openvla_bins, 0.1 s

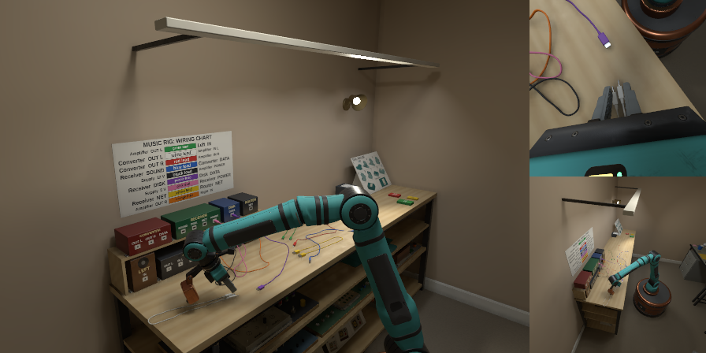R -122 407 1231, 50 77 41, 41 21 -89, 21. Camera 733, -1 -97 -24

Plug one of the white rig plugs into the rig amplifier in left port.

133 127 130 128 129 129 48
